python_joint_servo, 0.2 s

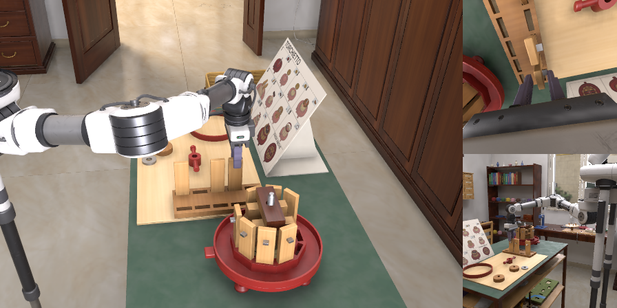R joints 30 104 -99 94 103 -79 57, 760 157 123, 1 1 -100, -10 99 1, 28. Torso joints 642. Base. Camera 679 -900 858, 5 83 -56, 100 -5 2
arm.servo_j([0.521, 1.811, -1.735, 1.648, 1.797, -1.380, 0.987])
arm.gripper.move(0.028)
torso.move(0.642)
base.move(0.000, 0.000, 0.000)

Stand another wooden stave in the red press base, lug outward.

arm.servo_j([0.521, 1.812, -1.734, 1.648, 1.798, -1.382, 0.987])
arm.gripper.move(0.000)
